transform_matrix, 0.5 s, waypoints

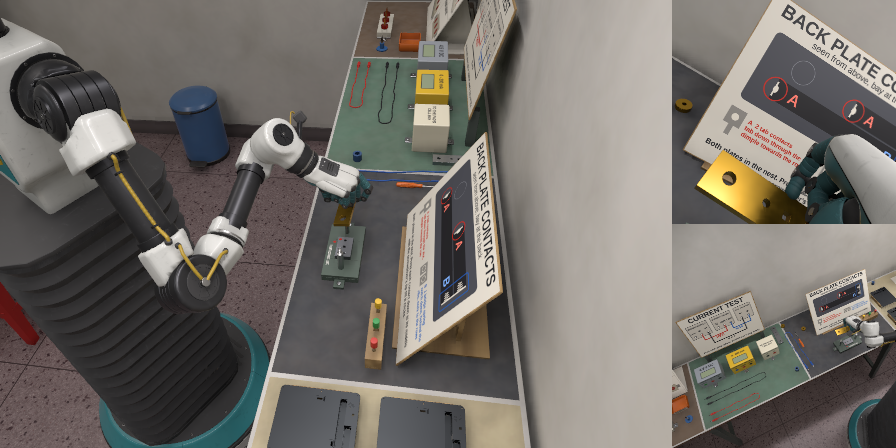R 361 -438 157, 17 -9 -98, 43 -89 16, 18, tips 17 24 107, 17 68 108, 6 45 63, -10 42 56, -22 42 51. Base. Camera -240 -932 877, 53 47 -71, 63 -78 -5
matrix: 0.884 0.433 0.174 0.361 0.452 -0.887 -0.089 -0.438 0.115 0.157 -0.981 0.157; gripper: 0.018; thumb: 0.017 0.024 0.107; index: 0.017 0.068 0.108; middle: 0.006 0.045 0.063; ring: -0.010 0.042 0.056; little: -0.022 0.042 0.051
base: 0.000 0.000 0.000

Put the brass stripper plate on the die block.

matrix: 0.854 0.520 0.032 0.338 0.519 -0.854 0.033 -0.431 0.044 -0.012 -0.999 0.094; gripper: 0.003; thumb: 0.017 0.036 0.102; index: 0.019 0.056 0.103; ring: -0.010 0.043 0.056
